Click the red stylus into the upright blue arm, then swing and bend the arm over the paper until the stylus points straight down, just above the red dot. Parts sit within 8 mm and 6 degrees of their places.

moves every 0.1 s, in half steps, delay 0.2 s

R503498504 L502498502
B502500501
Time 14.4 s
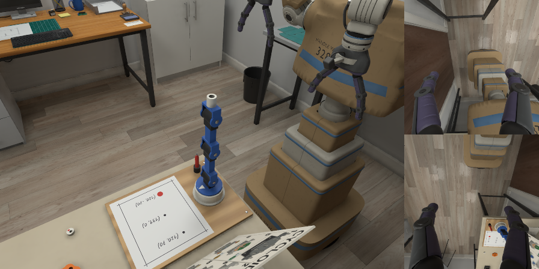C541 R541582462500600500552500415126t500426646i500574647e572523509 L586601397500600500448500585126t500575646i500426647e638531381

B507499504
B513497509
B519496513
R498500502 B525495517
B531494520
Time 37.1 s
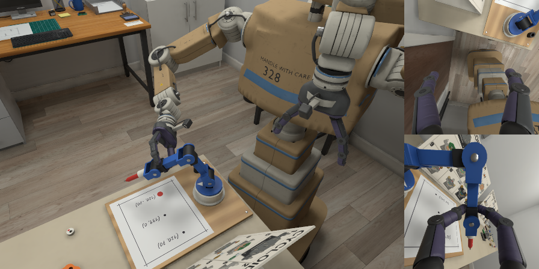C541 R473631368503500400450413499015t500484646i500516646e463619493 L556601355500600500426500567126t500575646i500426647e611531354

Rt500492500
R502498502t500495500i500504500
hold
R500498502
hold
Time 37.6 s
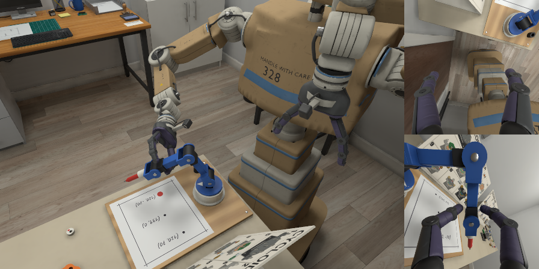C541 R473631368503500400450413499033t500475646i500524646e463619493 L556601355500600500426500567126t500575646i500426647e611531354

R494502501502502500500
R488506500504506501500
R476512500506510501500
R466516502506512501500
R462520502508514501500
R462520502508516501500
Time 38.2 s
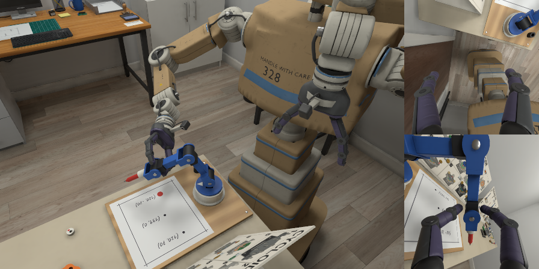C541 R469633368499502400450413499033t500475646i500524646e463619493 L556601355500600500426500567126t500575646i500426647e611531354

R472516501506512499500
R484508501504508499500
R494502501
hold
hold
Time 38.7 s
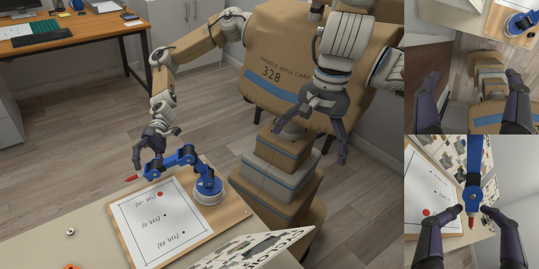C541 R460638368488508401450413499033t500475646i500524646e464619493 L556601355500600500426500567126t500575646i500426647e611531354

hold
Rt500505500i500496500
hold
Rt500505500i500496500
Rt500505500i500496500
Rt500505500i500496500
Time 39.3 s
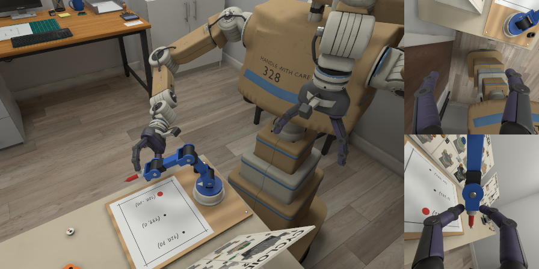C541 R460638368488508401450413499026t500479646i500521646e464619493 L556601355500600500426500567126t500575646i500426647e611531354

Rt500505500i500496500
Rt500499500i500496500
Rt500501500i500499500
Rt500508497i500490496
Rt500516494i500481492
Rt500519491i500475488
hold
R502498502502500498500t500518492i500475489
R504498501503500491500
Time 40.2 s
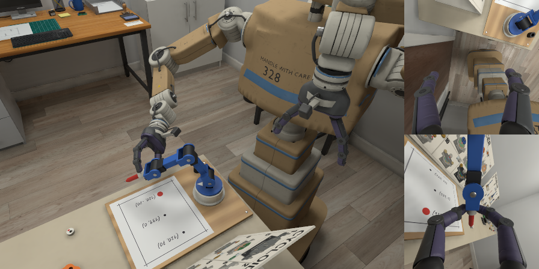C541 R460638368488508401450413499014t500485645i500516646e464619493 L556601355500600500426500567126t500575646i500426647e611531354

R506502501501500484500i500475488e497494494
R506504501500500474500
R508506501500500465500
R512506500502500463500
R512504500502500463500
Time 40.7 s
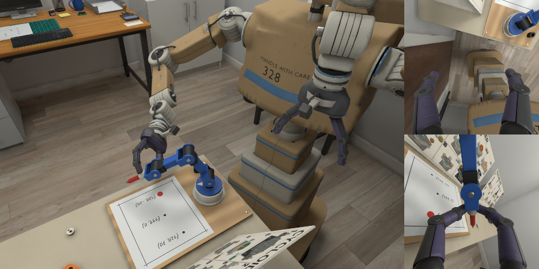C541 R461639368489511401438422499014t500485645i500516646e463618492 L556601355500600500426500567126t500575646i500426647e611531354

R512504500500500462500
R514504502500500462500
R514502502502500463500
R514500500502500463500
R514500500500500464500
